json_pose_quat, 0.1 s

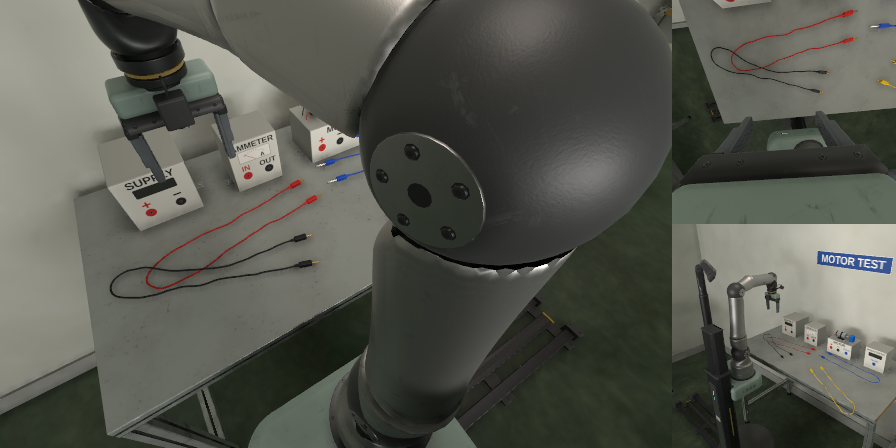R 408 93 1177, 0 0 -100, -1 -100 0, 89. Base. Camera -3 110 1474, 54 -33 -78, -52 -85 0
{"arm": {"position": [0.408, 0.093, 1.177], "rotation": [0.000, -1.000, 0.006, -0.001], "gripper": 0.089}, "base": [0.000, 0.000, 0.000]}

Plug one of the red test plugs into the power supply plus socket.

{"arm": {"position": [0.426, 0.062, 1.145], "rotation": [-0.002, -0.997, 0.072, -0.023], "gripper": 0.080}}
